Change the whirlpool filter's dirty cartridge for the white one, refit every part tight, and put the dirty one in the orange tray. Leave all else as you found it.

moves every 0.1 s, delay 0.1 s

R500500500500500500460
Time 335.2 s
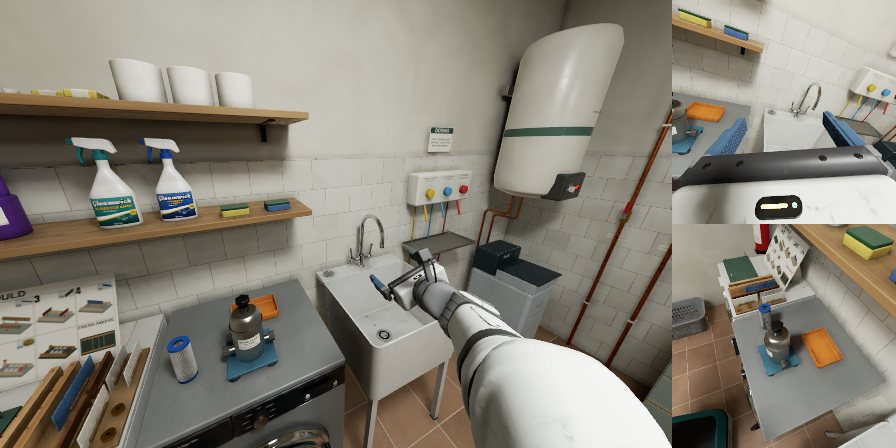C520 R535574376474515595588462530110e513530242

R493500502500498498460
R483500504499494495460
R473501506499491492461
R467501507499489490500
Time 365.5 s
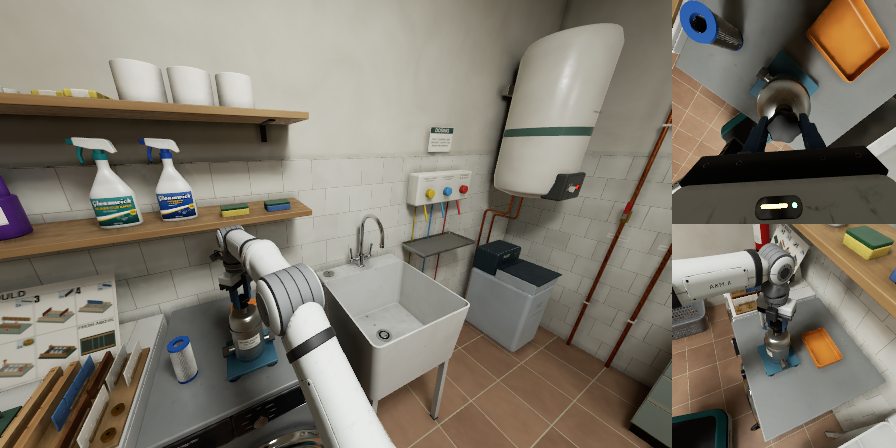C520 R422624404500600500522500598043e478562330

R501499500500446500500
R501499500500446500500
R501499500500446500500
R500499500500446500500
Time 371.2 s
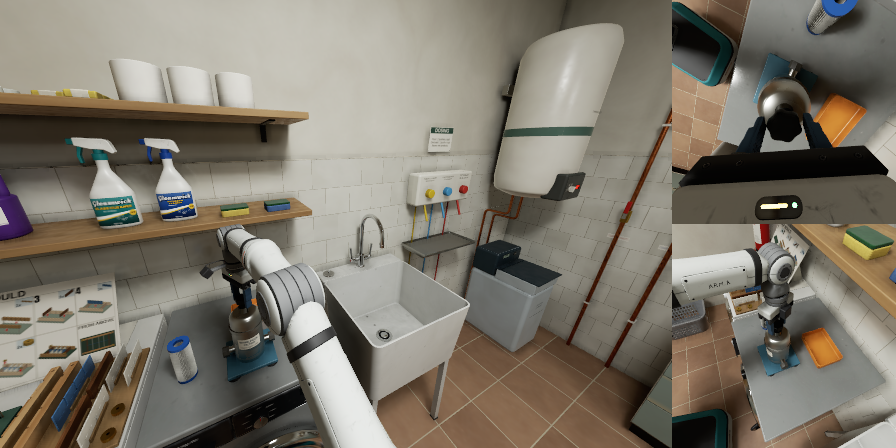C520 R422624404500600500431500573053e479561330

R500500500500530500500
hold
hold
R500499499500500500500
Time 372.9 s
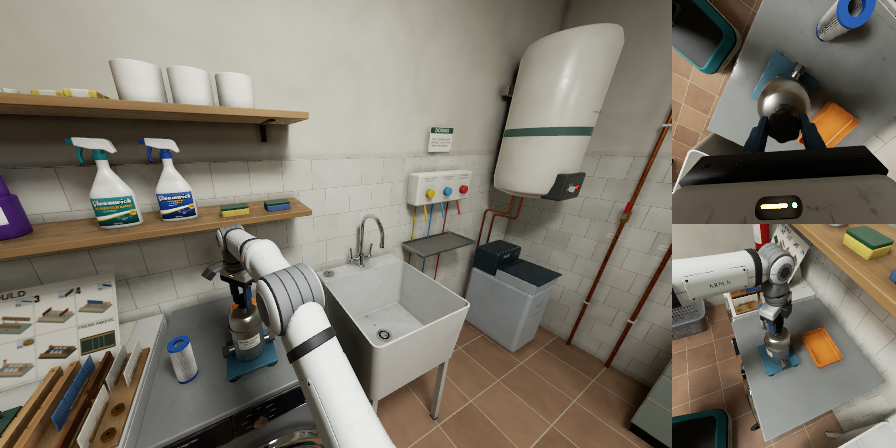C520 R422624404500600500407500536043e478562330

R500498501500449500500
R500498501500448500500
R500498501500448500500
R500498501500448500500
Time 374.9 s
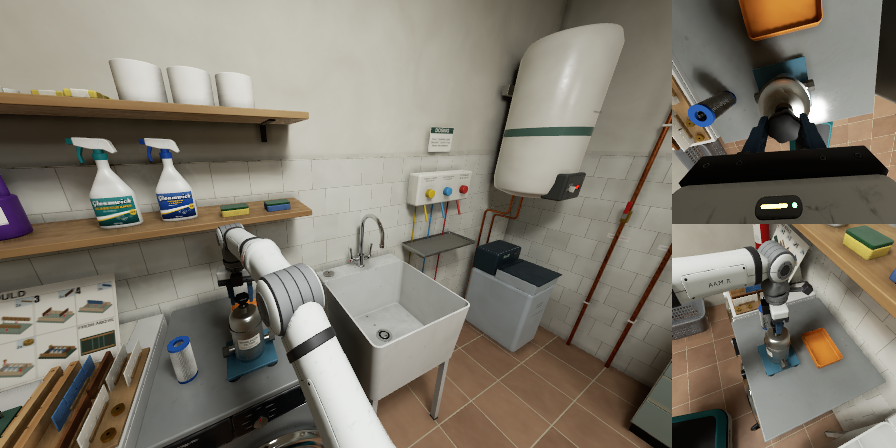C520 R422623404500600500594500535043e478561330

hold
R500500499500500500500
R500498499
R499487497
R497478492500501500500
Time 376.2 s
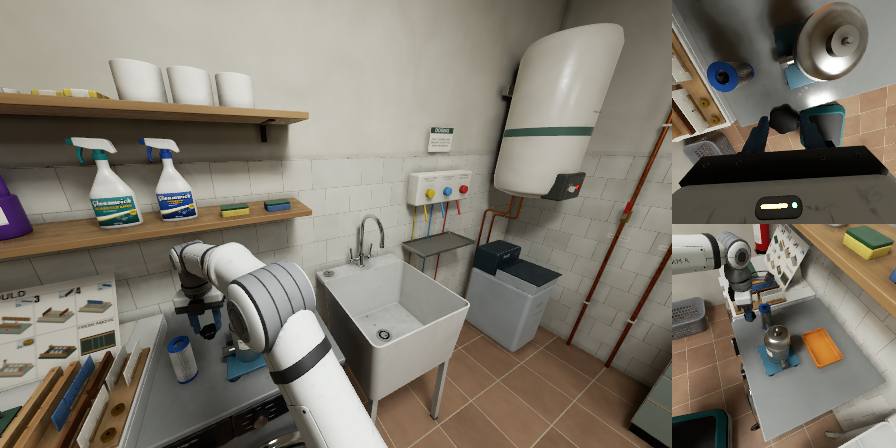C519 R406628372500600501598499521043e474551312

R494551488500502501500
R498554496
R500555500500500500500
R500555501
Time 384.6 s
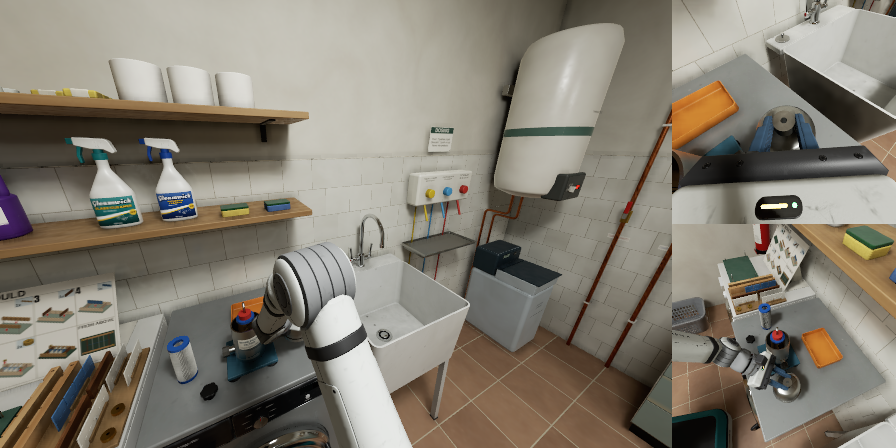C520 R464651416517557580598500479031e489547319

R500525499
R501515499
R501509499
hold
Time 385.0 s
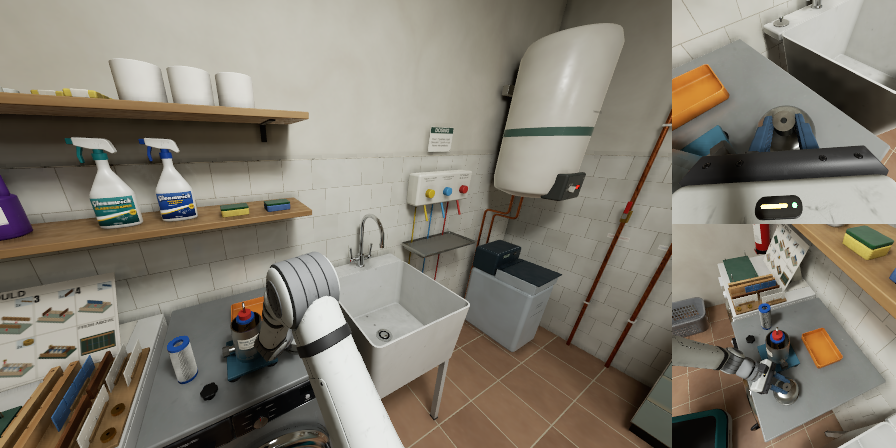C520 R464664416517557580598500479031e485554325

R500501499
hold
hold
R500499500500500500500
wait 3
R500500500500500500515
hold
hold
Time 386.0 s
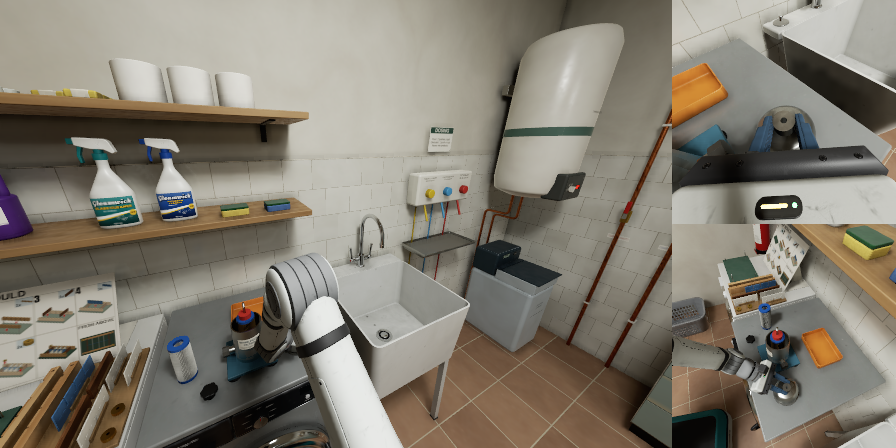C520 R464664416517557580598500479031e484554326

hold
hold
hold
R500496497
R498487490
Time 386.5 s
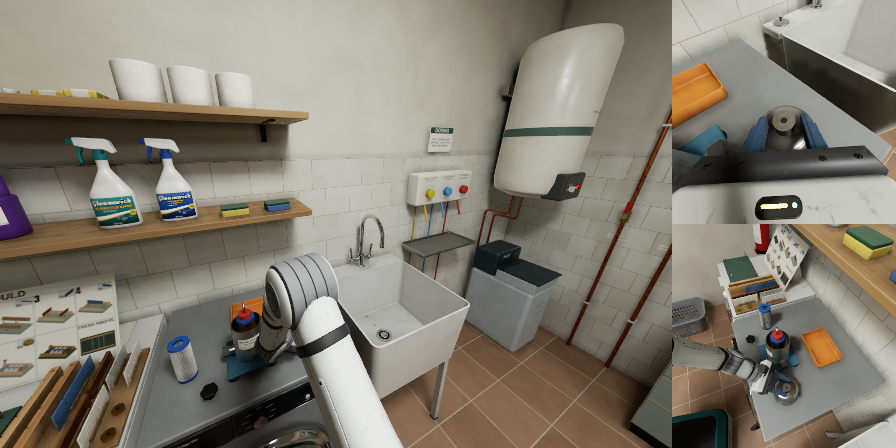C520 R464664416517557580598499479046e484554325

R494475483500499500514
R488463479500496501500
R481457479500493500500
R472455484500489500500
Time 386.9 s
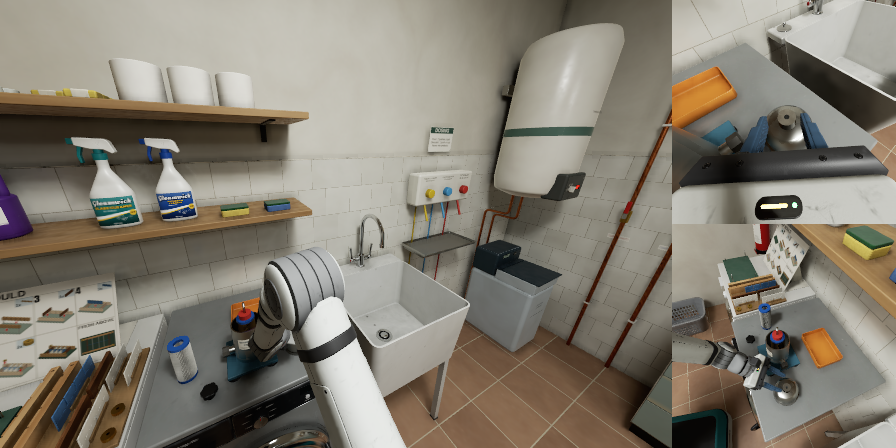C520 R461654410515557581598500482049e487547317

R464457488500486500500
R460460489500485500500
R458463488500484500500
R456467487500484500500
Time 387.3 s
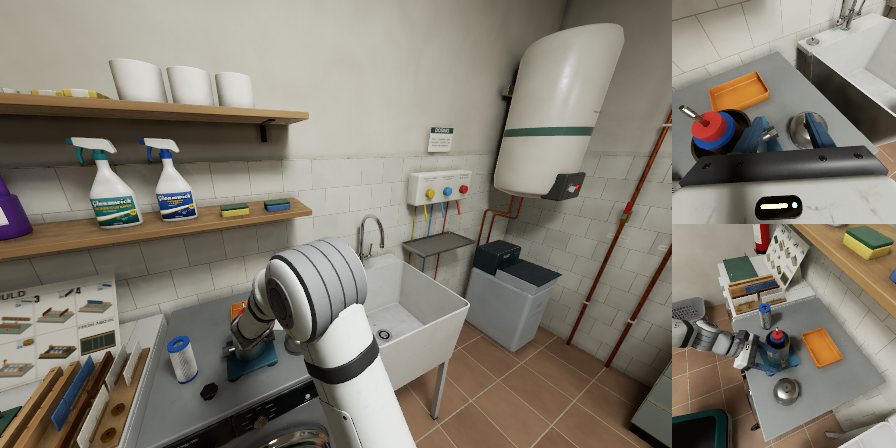C520 R444634403497557582600500504060e493537303

R458473488500486500500
R465482490500489500500
R475489493500492500500
R486494495
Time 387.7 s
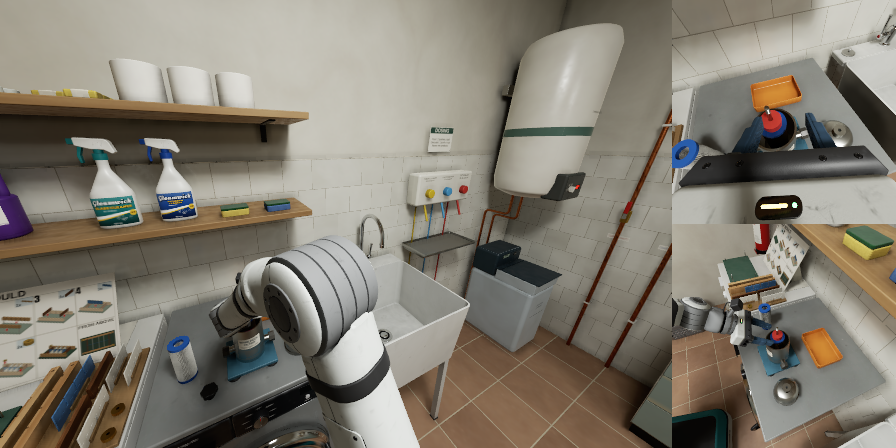C519 R429624399482557580598499522060e493536299

R493497498500498501500
R497499499
hold
hold
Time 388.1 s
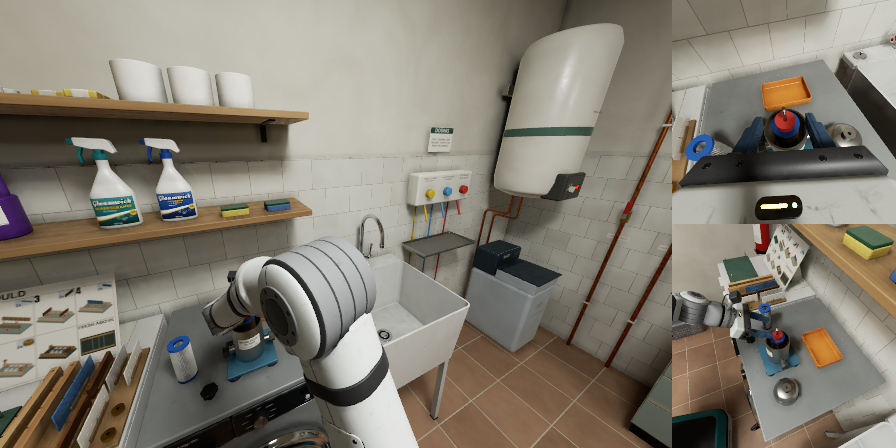C520 R424622397479557579597500526060e493536299

hold
hold
R500500500
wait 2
R498509505
R497518511
R496523516
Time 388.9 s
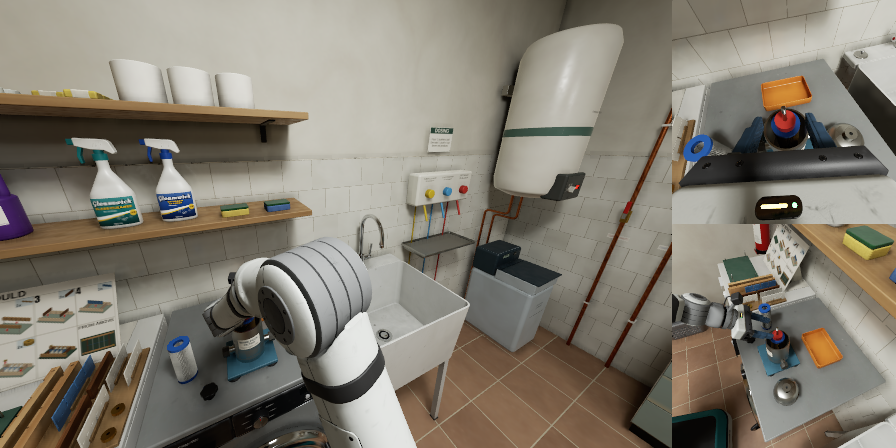C519 R424625399478557579596500526060e492537300

R496522516
R497518513
R497512509
R498506505
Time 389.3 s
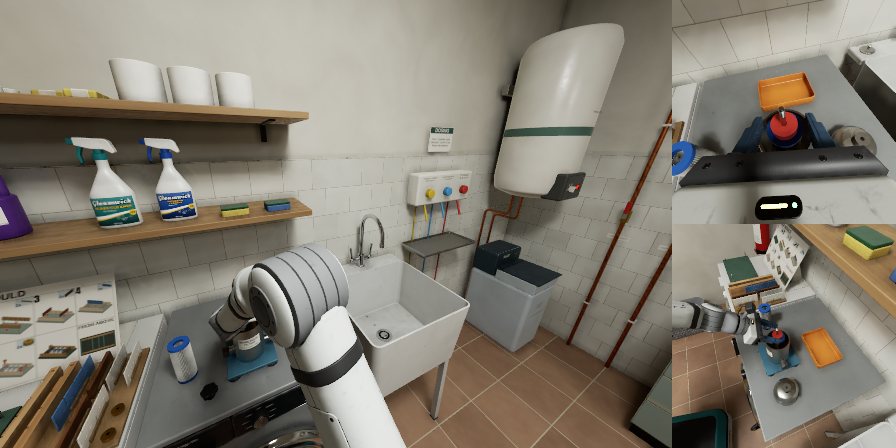C520 R422634405478557579597500526060e487542307

R499503503
hold
hold
R501500500500500500460
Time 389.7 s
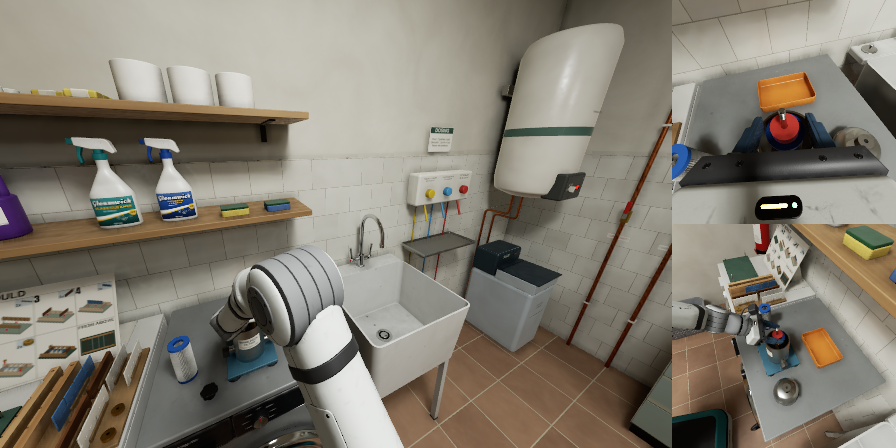C520 R422635406478557579597500526060e485543309

R500500500500500500460
R500500500500500500460
R500499499500500500460
R500499499500500500460
R500500500500500500461
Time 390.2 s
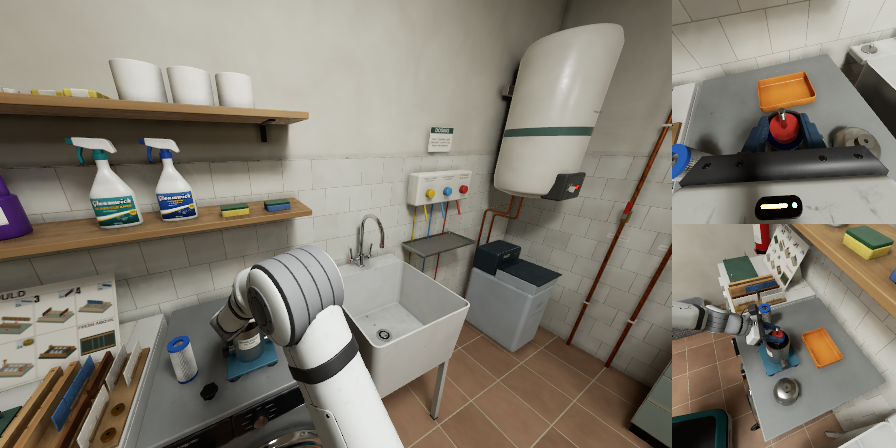C520 R422635406478557579597500526039e485543309

R500498500
R500488500
R500477500
R501471499
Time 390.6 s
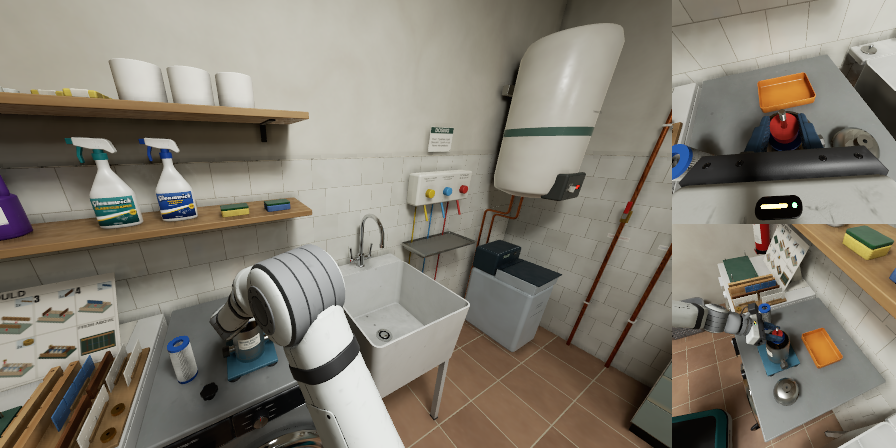C520 R422633406478557579597500526038e486542308

R500469499
R500468499
R497470497501499500500
R488489486
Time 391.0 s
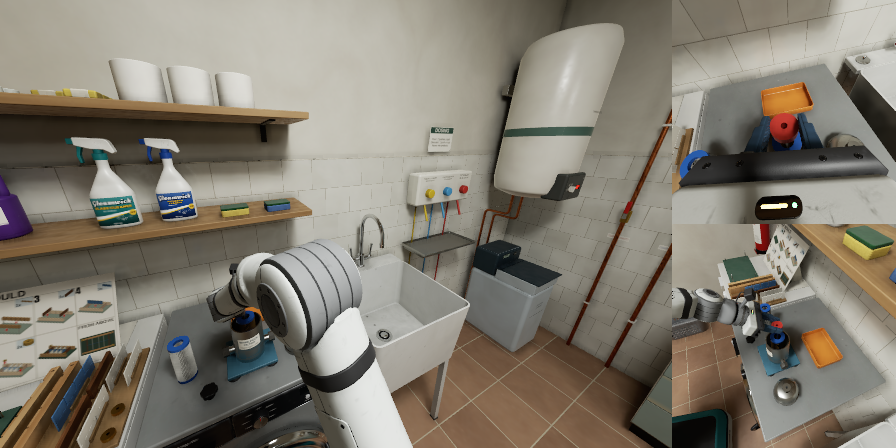C520 R422620406478557579597500526038e491538303

R478511475500498499500
R472527469500498499500
R472533468500497500500
R473535468500497501500
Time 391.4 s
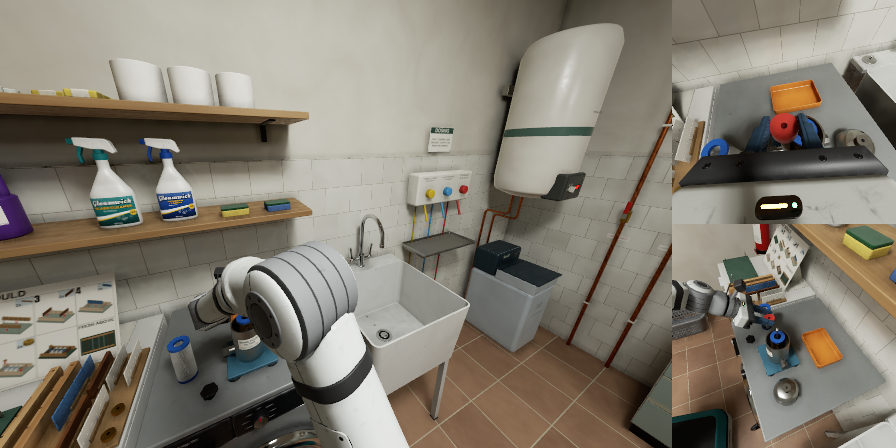C520 R414622397477557579596499529038e487539300

R473537468500497500500
R472537468499497500500
R473536468
R473536468500498500500
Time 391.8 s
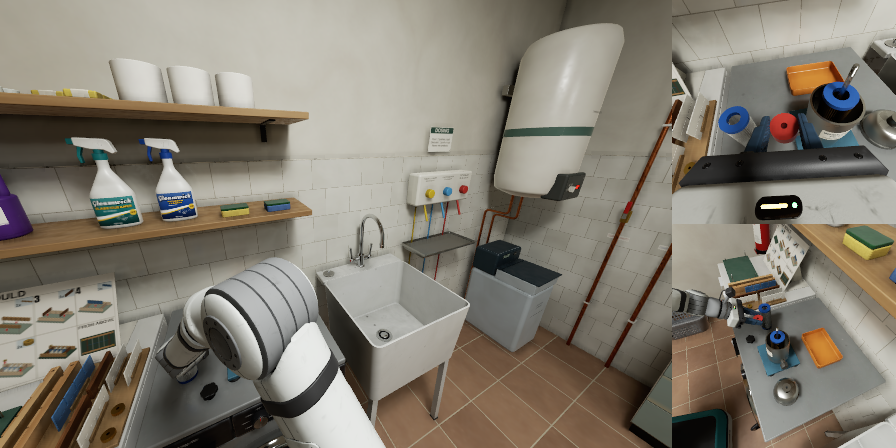C520 R401638383473557578594499533038e476544300

R473536468500497500500
R474537470500497500500
R476539472500497500500
R481542479
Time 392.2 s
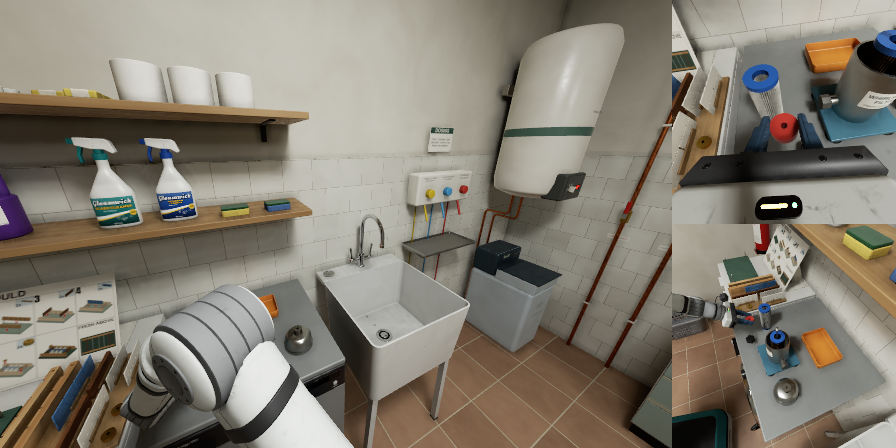C520 R389654369471557577593499536038e463552297

R488543486
R494536493500499501500
R498525497
R500515499
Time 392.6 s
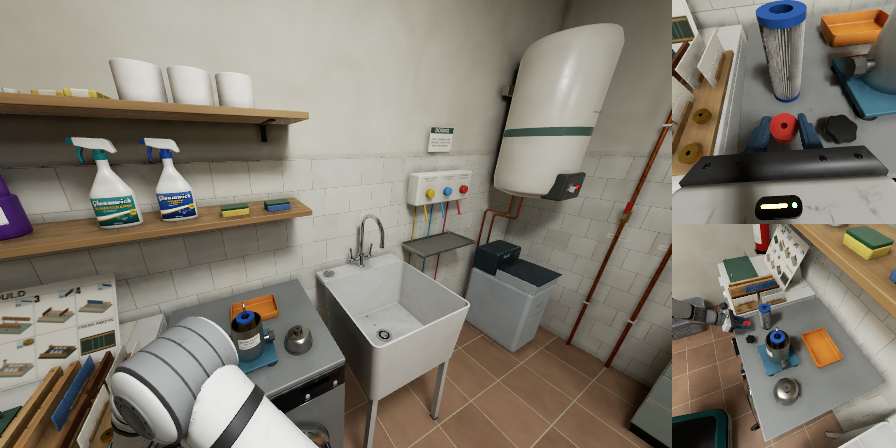C520 R383672363469557576593500538038e452563297

R501509500
R501505500
hold
hold
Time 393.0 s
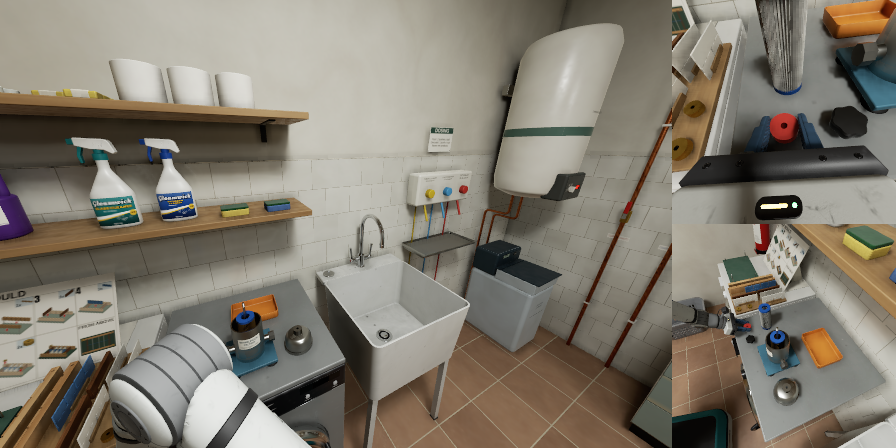C519 R383676363469556576593500538038e450566298

R500500500500500500500
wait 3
R500500500500500500515
hold
hold
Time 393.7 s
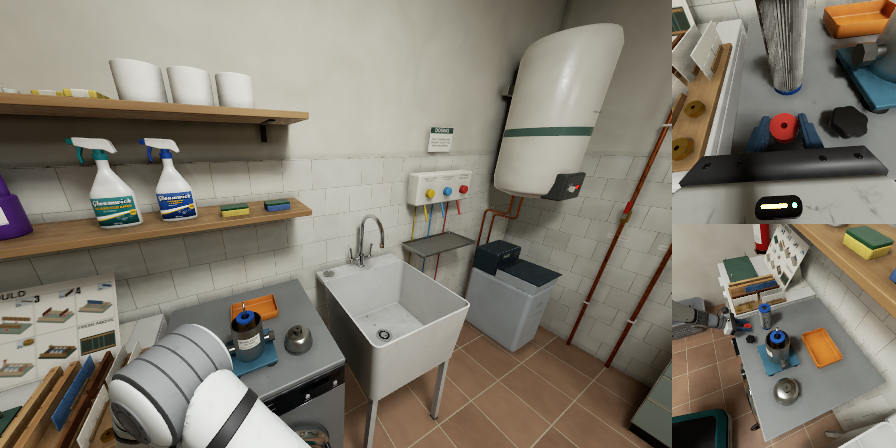C520 R383676362468556576593500538044e450566298

hold
R501497498
R504489492499500499500
R509478488499500499524
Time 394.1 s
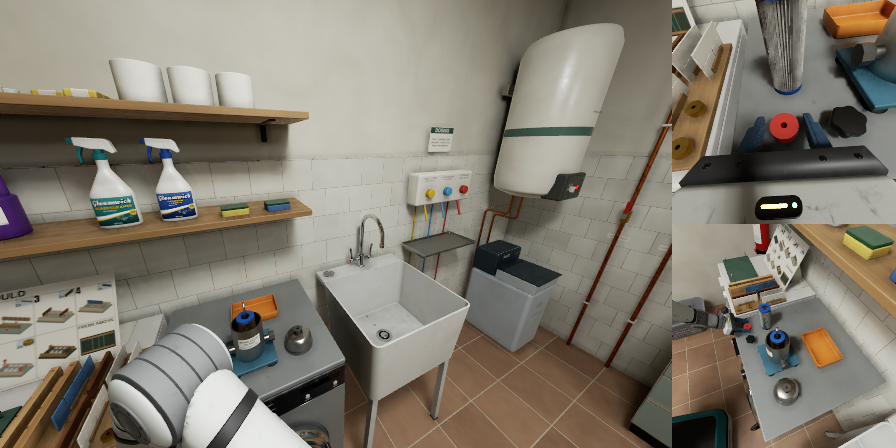C520 R384676362469557576593500538053e451566298

R516467491500501500500
R522462502501502500500
R526465518501502500500
R528469529501503500500
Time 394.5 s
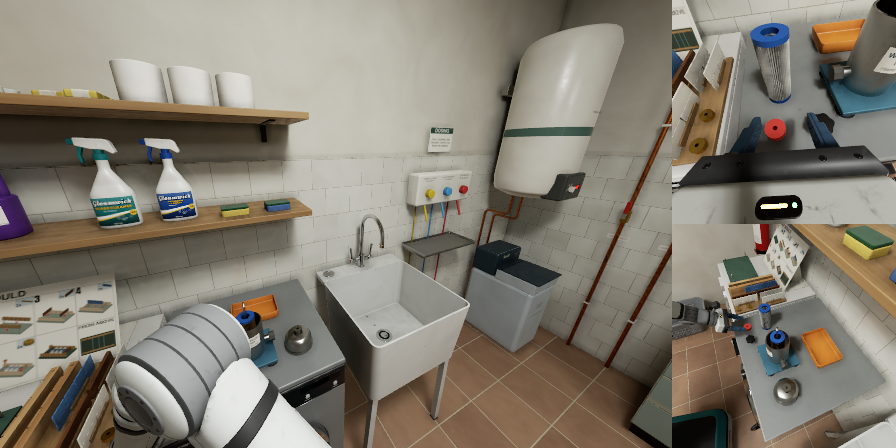C519 R391661360470556577593500537069e459555294

R529471533501503500500
R529471533501503500500
R529471533501503500500
R528471533501503500500
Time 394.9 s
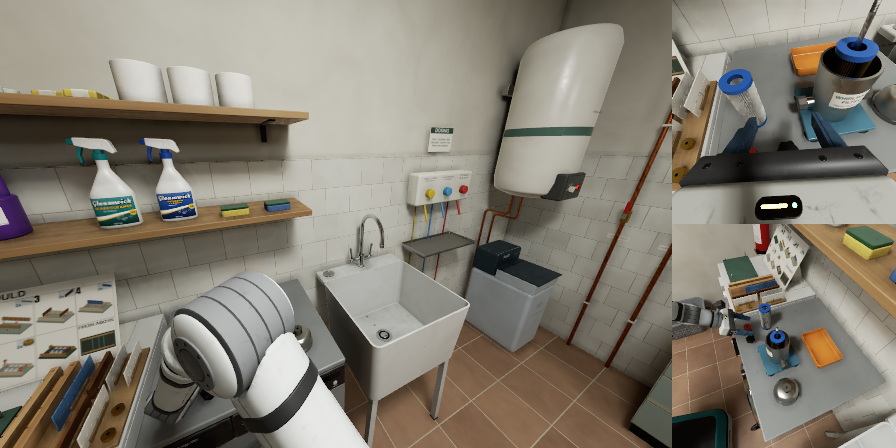C520 R404648374473555579595500533077e471546298

R529471533501503500500
R529471532
R527472531501502501500
R523476527501503501500
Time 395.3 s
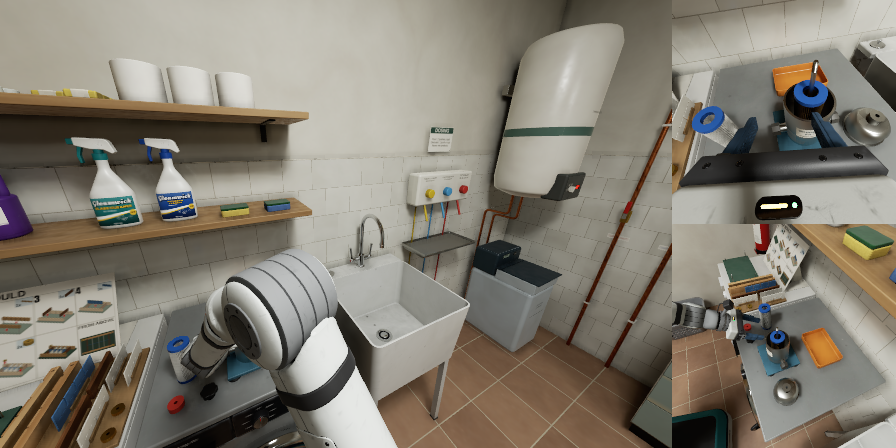C520 R416636389475554580596500530077e483540300

R517482520
R512488513
R507493508501501500500
R503496504
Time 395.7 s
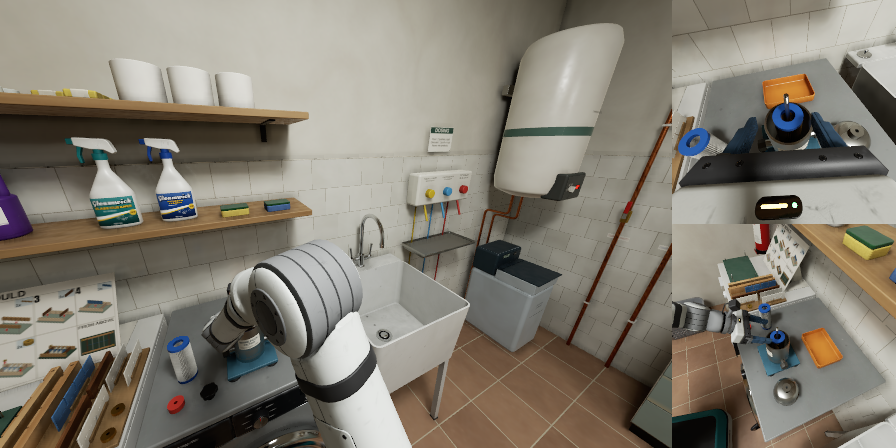C520 R424629396477554581596500527077e490538301

hold
R501499500
hold
R500500500
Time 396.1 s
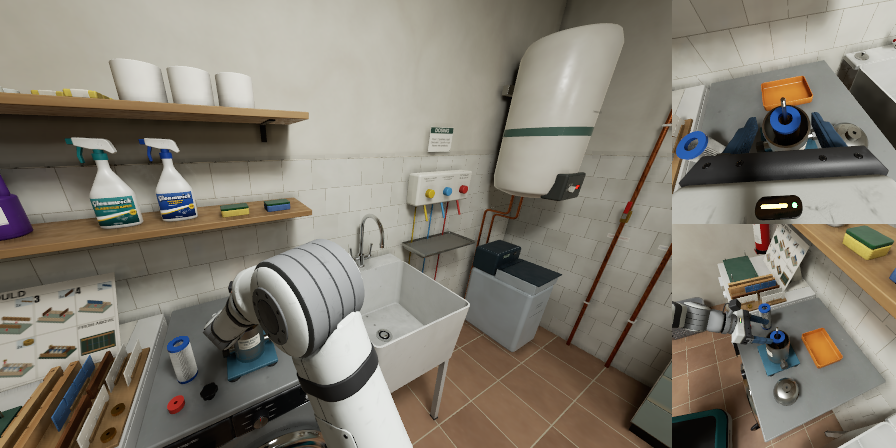C520 R424628397477553581596500527077e490538301

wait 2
R499508506
R497517512
R495523516
R496522516
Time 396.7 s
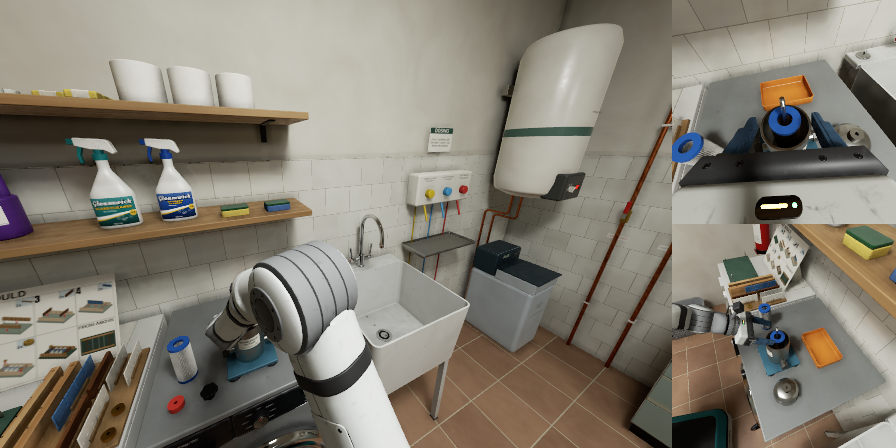C520 R423633401477554581596500527077e486541306

R497517513
R498511509
R498506506500500500500
R499503503
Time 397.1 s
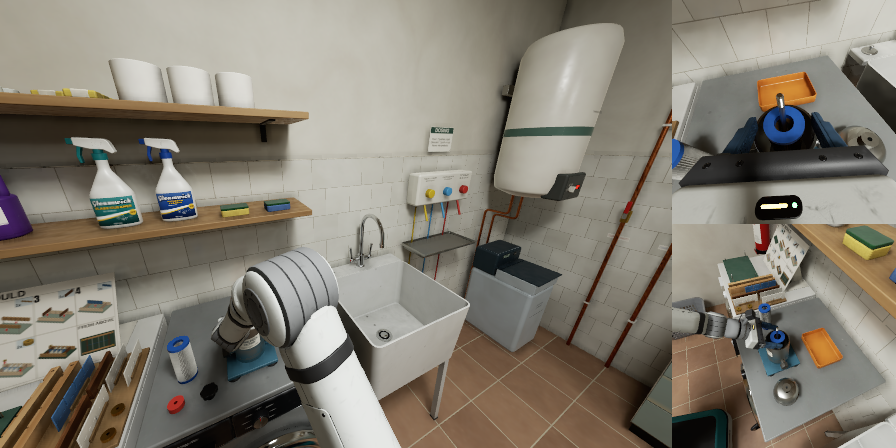C520 R422640405478553581596500527077e483545310

hold
R500500500
R500500500500500500496
hold
hold
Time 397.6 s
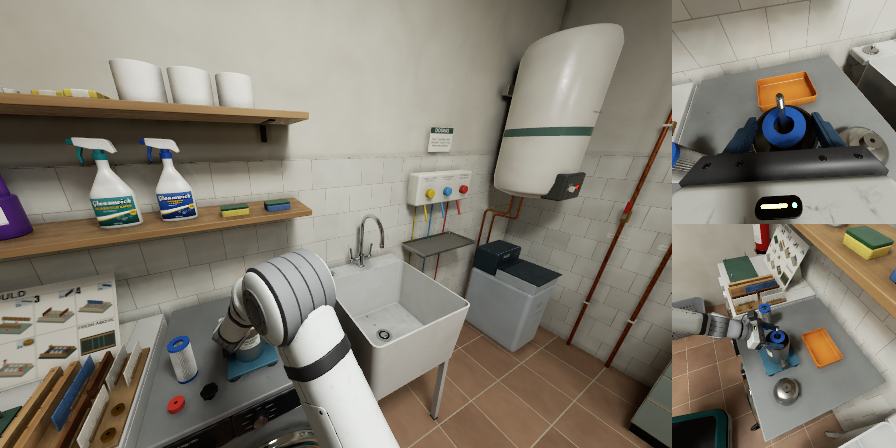C520 R422641406478554581596500527077e483545311

R500500499500500500496
hold
R500499500500500500496
hold
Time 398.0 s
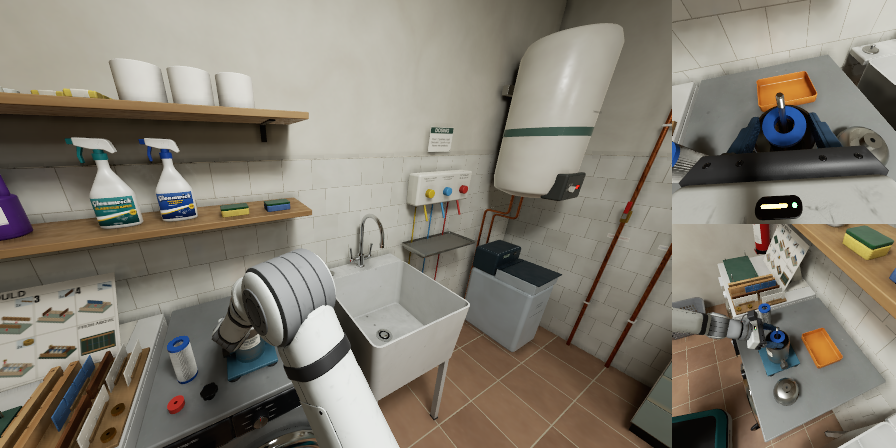C520 R422641406478554581596500527069e483545311

R500500500500500500496
R500500500
R500500500500500500496
hold
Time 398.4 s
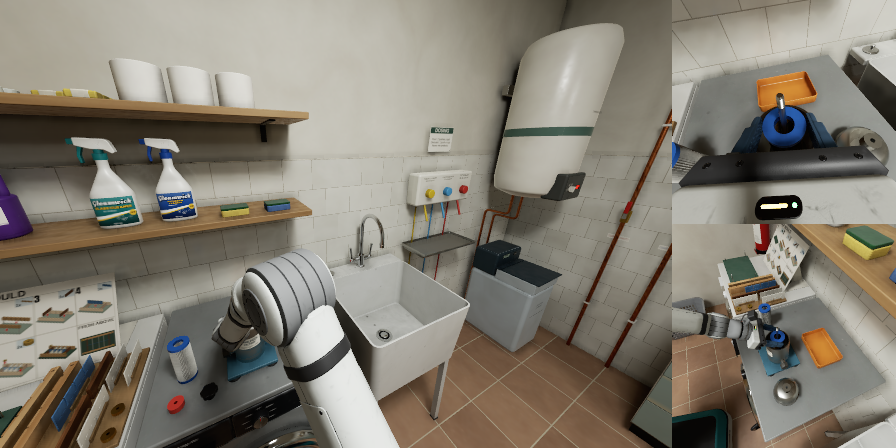C520 R422641406478554581596500527058e483545311

R500500500500500500496
hold
R500500500500500500496
R500498500
R500487500
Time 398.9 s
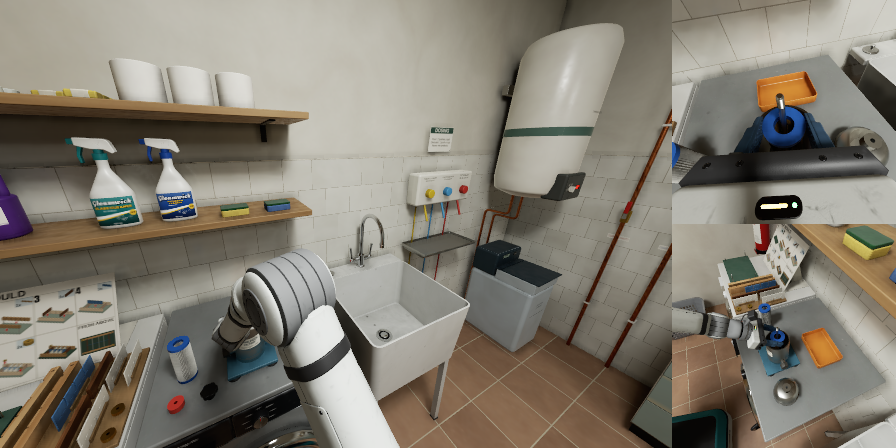C520 R422641407478554581596500527057e483545311

R500474499
R501461499
R501453500
R500448500
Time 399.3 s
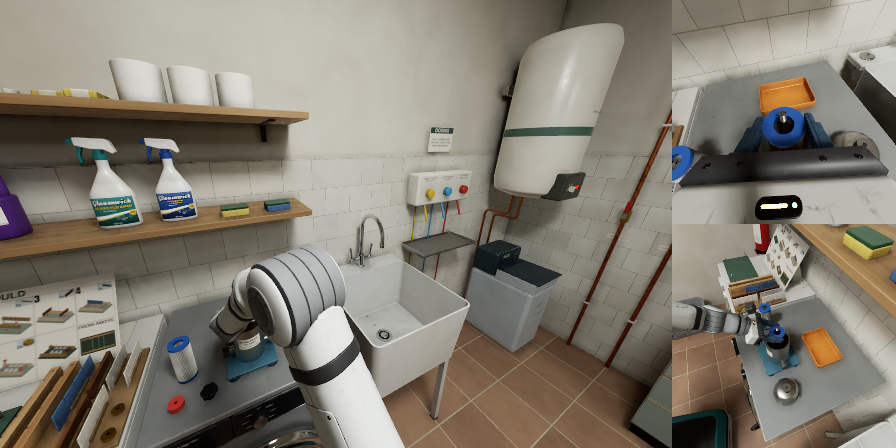C520 R422631406478554581596500527057e487542307

R500447500
R500447499
R500447500
R500447500
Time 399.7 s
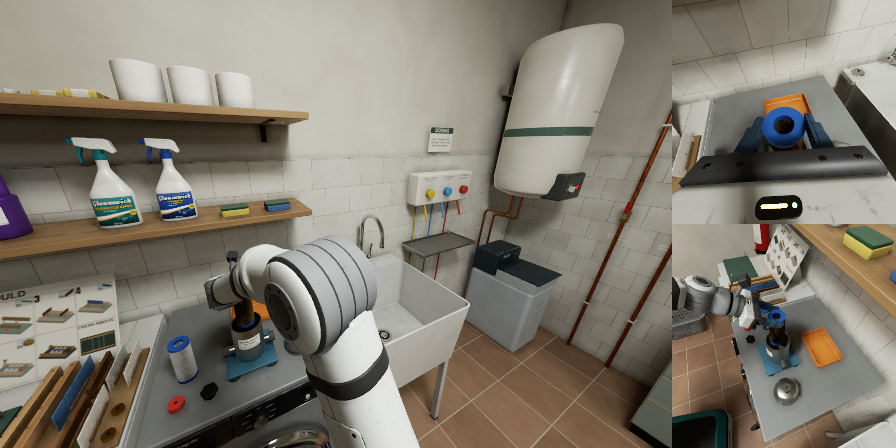C520 R422608406478554581596500527057e494536300

R499450502500501500500
R497463512500503500500
R494480524500506500500
R492507532501508500500
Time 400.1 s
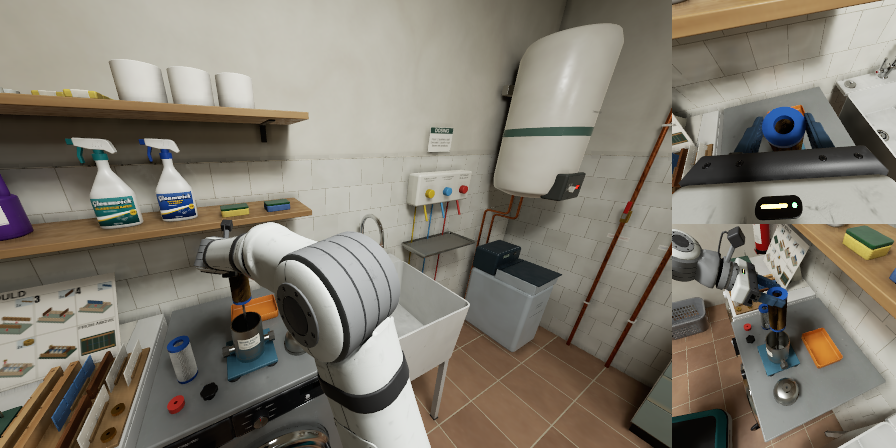C519 R421587409479554582597500525057e497534297

R492528534501509500500
R493537534501509500500
R492539534500509500500
R492539533500509500500
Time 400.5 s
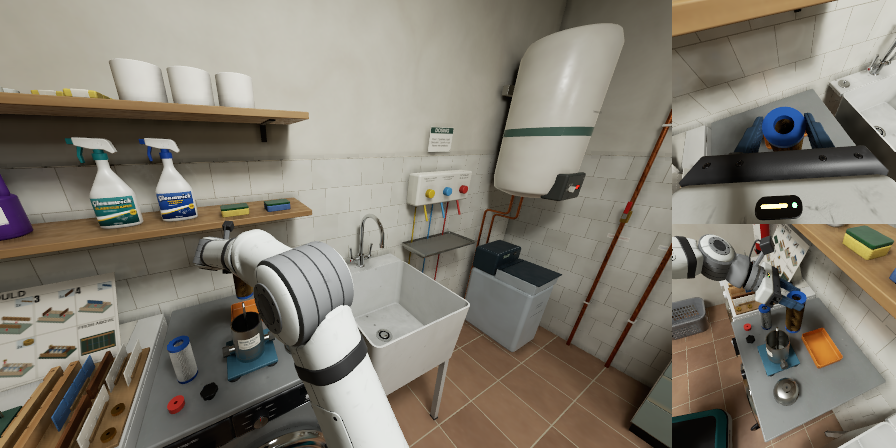C520 R418596423490554584599500512057e487542309

R492538533501509500500
R492538533501509500500
R492538533500509500500
R492538533500509500500
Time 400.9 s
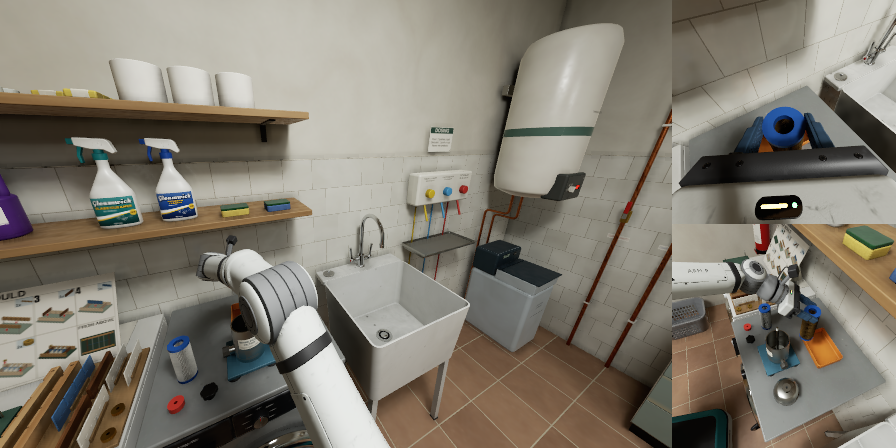C520 R414613438502554584600500498057e475558322

R493537531501508500500
R494532527501507500500
R495525521501506500500
R497516514500504500500
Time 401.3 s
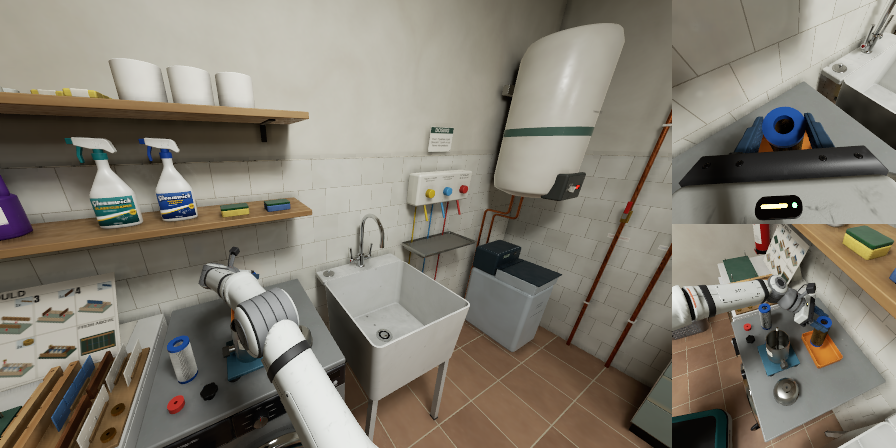C520 R412629451513554583599499485057e465580334

R498509508500502500500
R499503503
R499501501501500500500
hold
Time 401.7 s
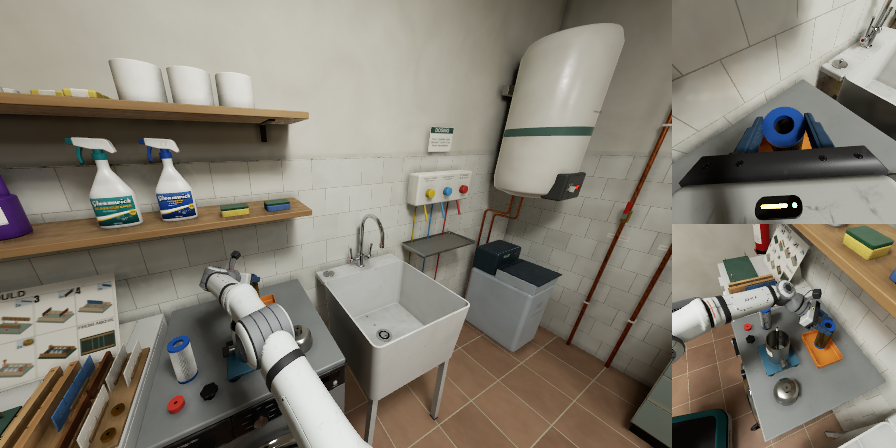C520 R410635456516554583598500481057e462590338

hold
hold
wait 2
R500512500
R500524500
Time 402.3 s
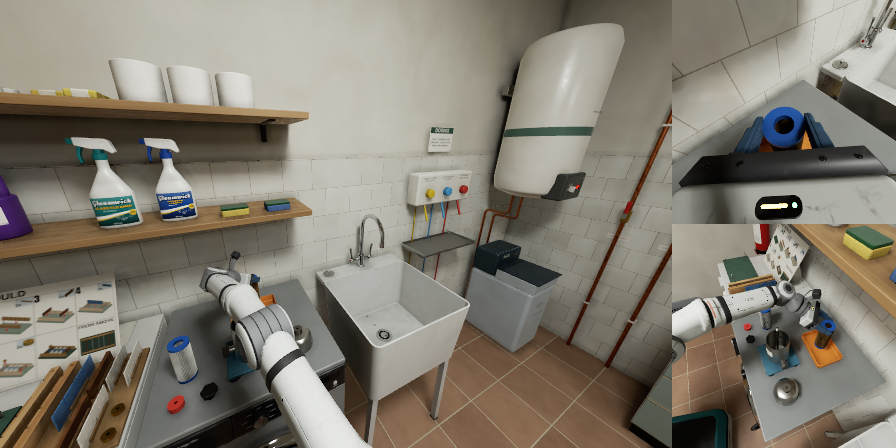C520 R410635456516553583598500481057e462591338

R500527500
R500521499
R501515499
R500510500
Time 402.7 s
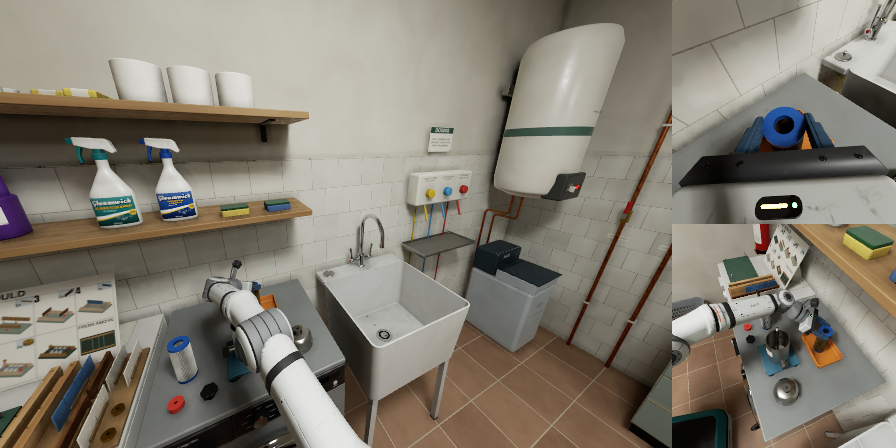C520 R410646456516553583598500481057e461595339

R500504500
hold
hold
R500501499499500500515
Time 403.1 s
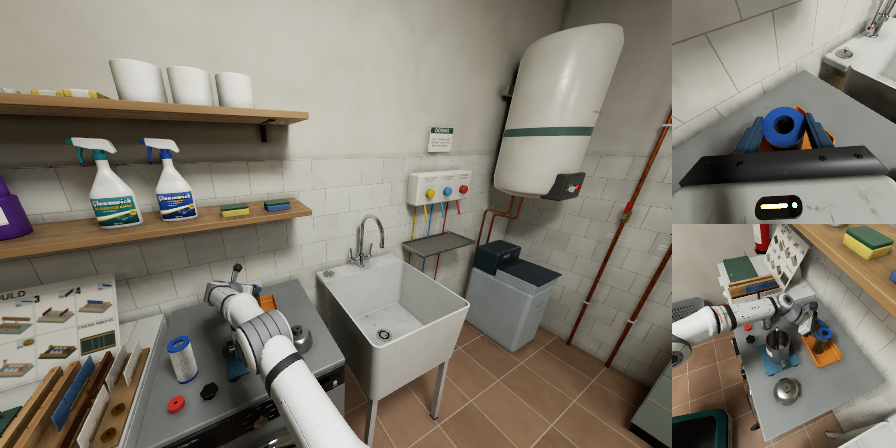C520 R410648456516553583598500481057e461595340

hold
hold
hold
R500497499
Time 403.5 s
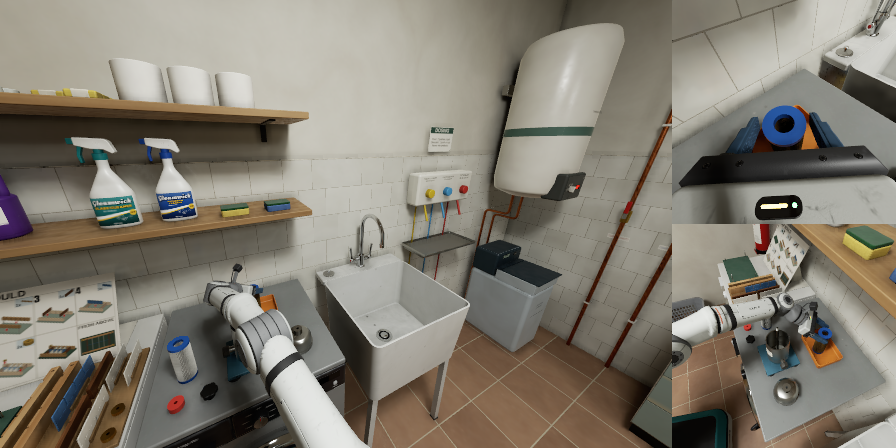C520 R410648456516554583598500481072e461595340

R499489492
R497480483500500500506
R492474470500497500500
R488476460500493500500
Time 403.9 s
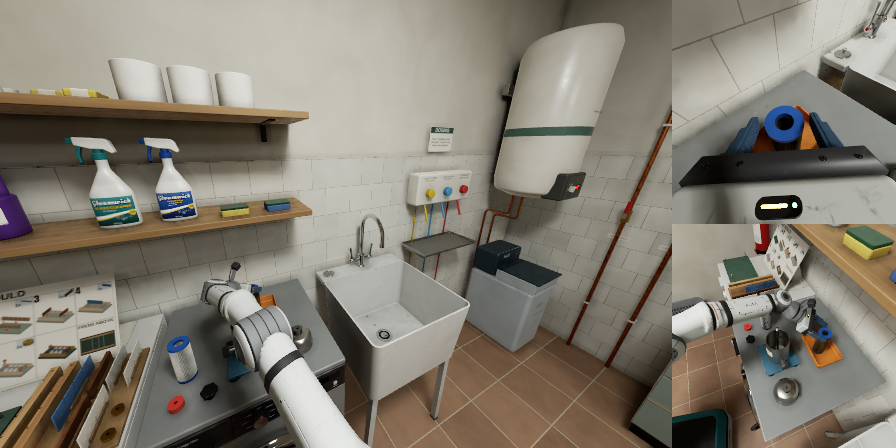C520 R410644452516554583598500481072e461590337

R484484452500489500500
R481494449499486500500
R479499448499485500500
R479499448499485500500
